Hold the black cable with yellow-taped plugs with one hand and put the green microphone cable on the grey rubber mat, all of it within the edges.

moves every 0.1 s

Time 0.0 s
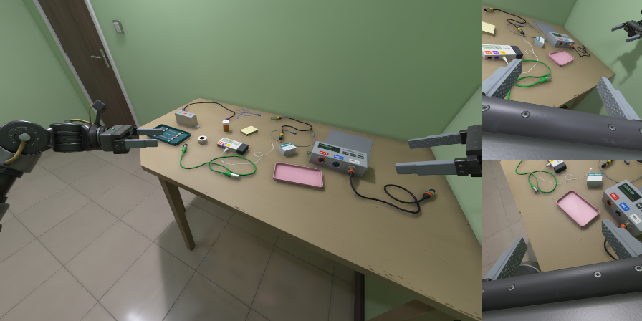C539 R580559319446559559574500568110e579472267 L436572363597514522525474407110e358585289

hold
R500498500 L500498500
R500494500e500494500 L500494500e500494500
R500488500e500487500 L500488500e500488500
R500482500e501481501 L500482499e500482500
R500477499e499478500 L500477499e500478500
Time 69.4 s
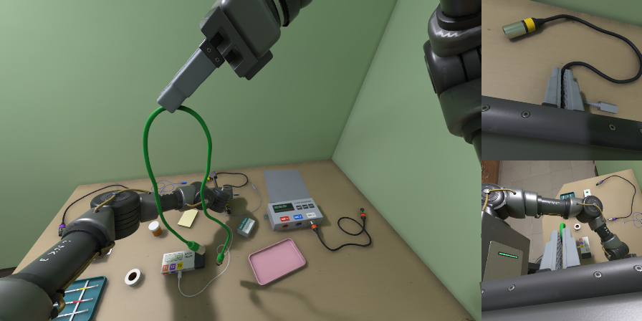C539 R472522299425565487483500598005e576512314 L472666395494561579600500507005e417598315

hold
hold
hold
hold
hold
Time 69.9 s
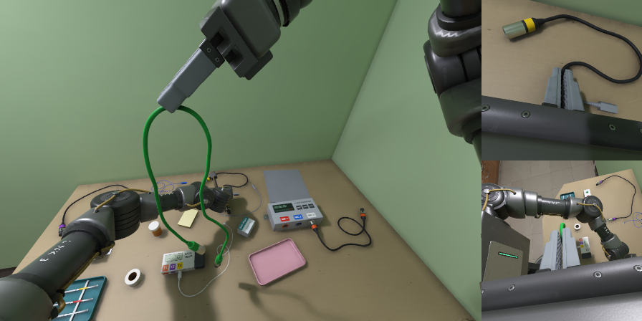C539 R472522299425565487483500598005e576512314 L472666395494561579600500507005e417598315

hold
hold
R504500506500502500500
R509500512500504500500
R511499515500505500500
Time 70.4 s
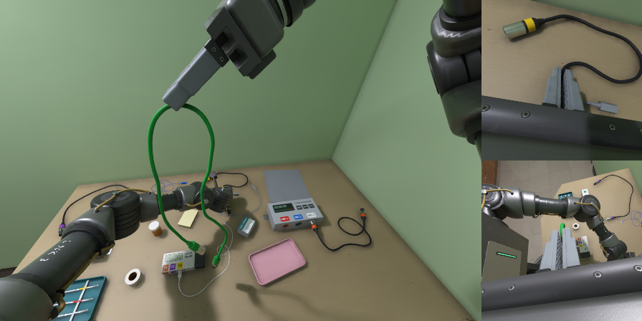C539 R474522302425565489485500599005e578512314 L472666395494561579600500507005e417598315

R511499515500505500500
R512500517500505500500
R513500519500506500500e518499494
R517500525500508501500e524497490
R521499531500509501500e525498490
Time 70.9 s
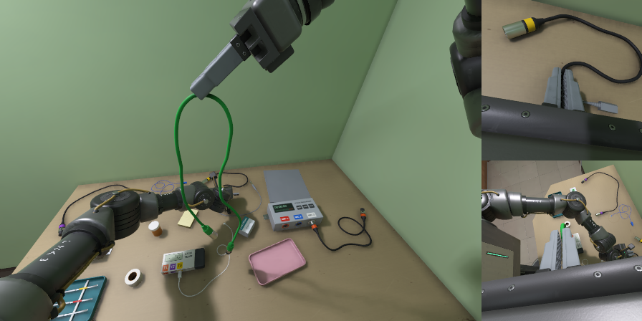C539 R481522311424565496495500600005e585512311 L472666394494561579600500507005e417598315

R526499537500511501500e523502493
R528499540500512501500
R529500542500513501500
R529500543500514500500e523498488
R529500543501514500500e521495486
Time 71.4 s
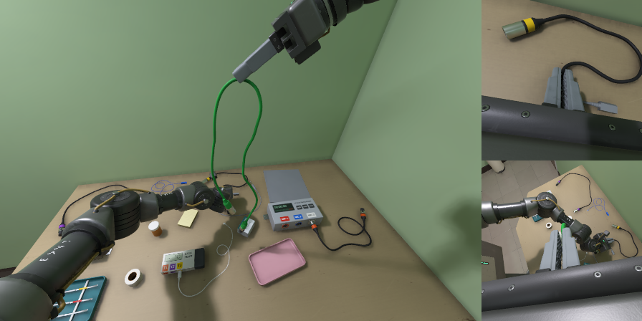C539 R495522331424564512516501599005e597513307 L472666394494561579600500507005e416598315

R529499542501514501500
R530499544501514501500
R532499547501514501500
R533500549501515500500
R533500548501515500500
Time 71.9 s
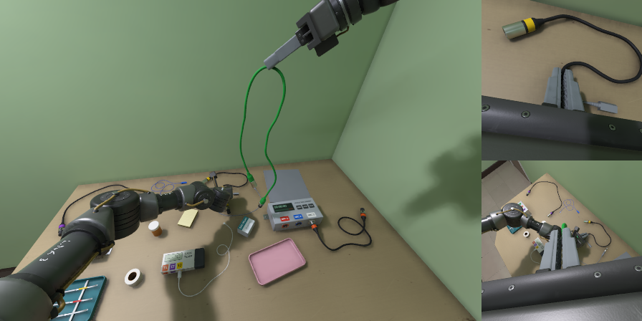C539 R511522354429563531540500592005e603513303 L472666394494561579600500507005e416598315

R532499547501515501500
R532499547501515501500
R532500548501515501500
R532499547501515500500
R530499546501515500500
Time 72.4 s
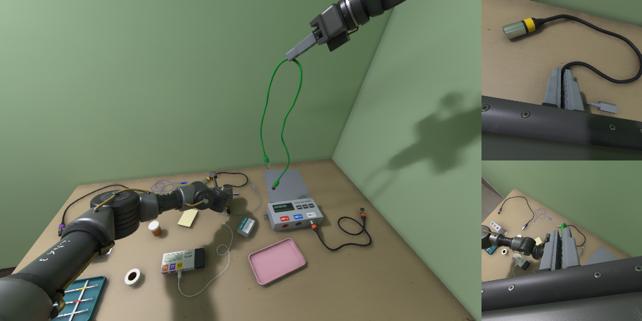C539 R529522378438562548562500579005e603513303 L472666395494561579600500507005e416598315

R529498544501514500500
R528499543501514501500
R529499543502514501500
R528500543502514500500
R528500542501513500500
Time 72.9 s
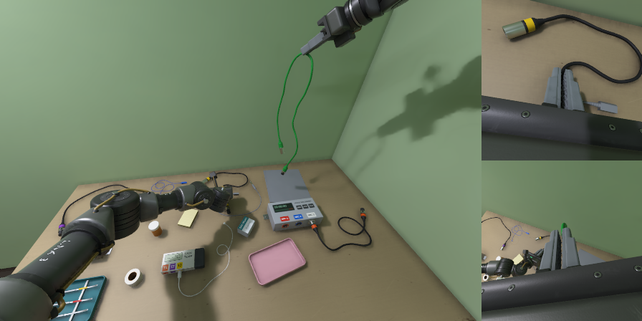C539 R544522400451561562579500562005e596511306 L472666395494561579600500507005e416598315

R525507539501512500500
R522515534501511500500
R518521529501509500500
R515522524501507500500
R512523518501506500500
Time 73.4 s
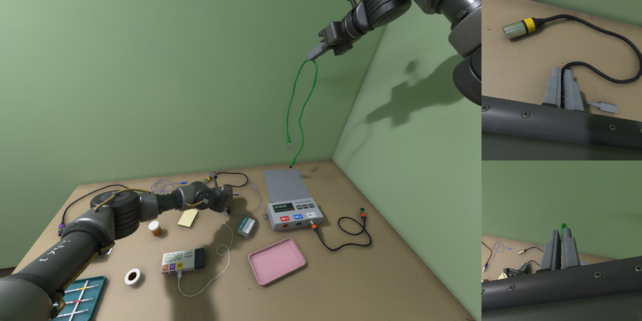C539 R556530416462560570588500547005e588513311 L472666394494561579600500507005e416598315

R510522515501505500500
R510524514501505500500
R510525512501504500500
R509526500500500500500
R509524485499494500500
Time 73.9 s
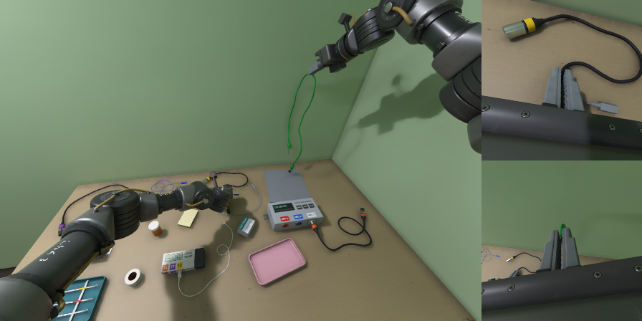C539 R561542421467560573591499542005e593522313 L472666394494561579600500507005e417598315

R511521468498489499500
R513520456497485498500
R513519450496485497500
R512520449495488497500
R509524452495496497500
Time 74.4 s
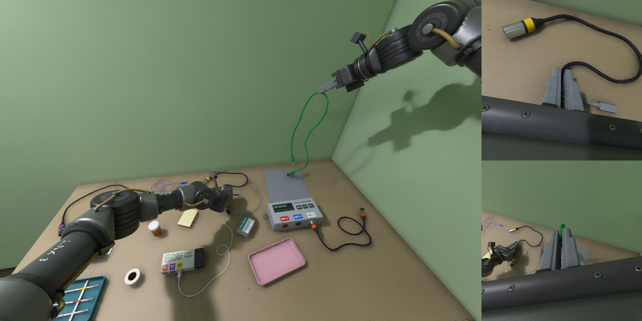C539 R567553401456564562581498559005e615530303 L472666395494561579600500507005e416598315

R506529455494504497500
R501535461494512498500e526515481
R496540468495517499500e517513488
R488540480495519501500
R482537492496519502500
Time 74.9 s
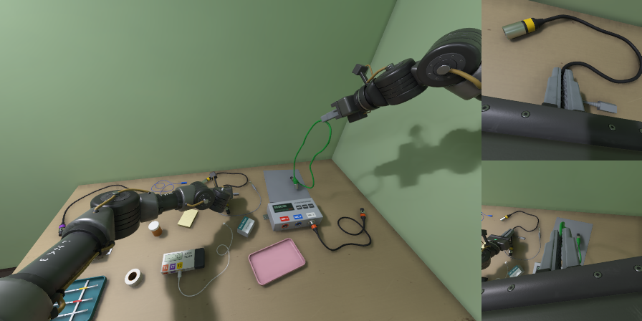C539 R566571384470571564591501541005e626537296 L472666395494561579600500507005e416598316

R475533502496518504500
R471530505496518507500
R467524506497515511500
R465520506498512515500
R464517506498505518500
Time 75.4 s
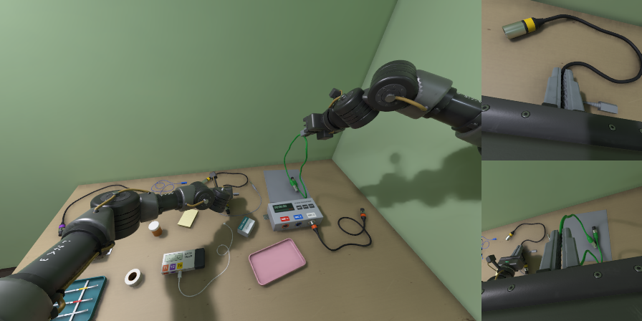C539 R552585386478571567597518514005e617543305 L472666395494561579600500507005e417598315

R464517506498498519500
R467519505498492518500
R470522504498488516500
R477526502499485513500
R483531500501482510500
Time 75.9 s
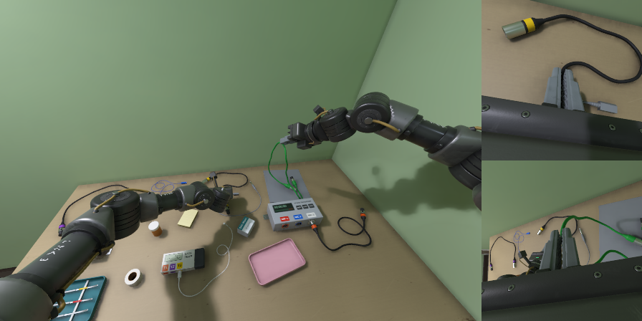C539 R535596389450563559586545524005e616557307 L472666395494561579600500507005e416598315

R492535499505481504500
R499534499508483499500
R502523499506489498500
hold
hold
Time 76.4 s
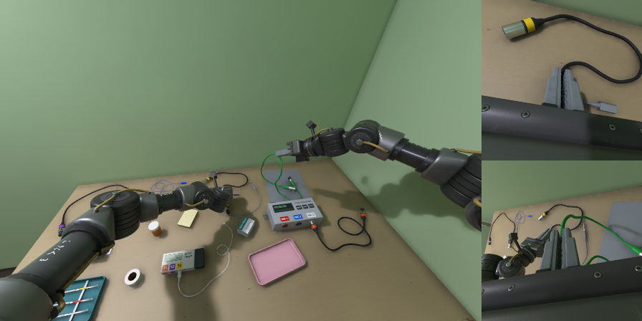C539 R533609389437558551577544546005e618567306 L472666394494561579600500507005e416598315

hold
hold
R505493511497505502500
R511486522495509503500
R514481526494511503500
